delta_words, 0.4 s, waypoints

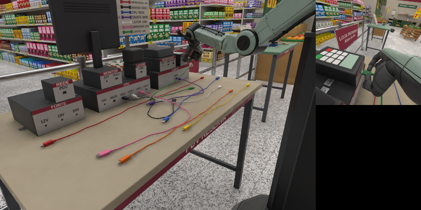R 182 240 1324, -33 88 33, 67 -2 74, 3, tips 23 40 128, 26 70 131, 8 55 75, -14 52 67. Base. Camera 365, -1 37 93, 100 3 0

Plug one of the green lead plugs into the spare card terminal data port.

R left 4 away 2 cw 4 close 3t502520489i502480487m500500500r500499500 B500500500
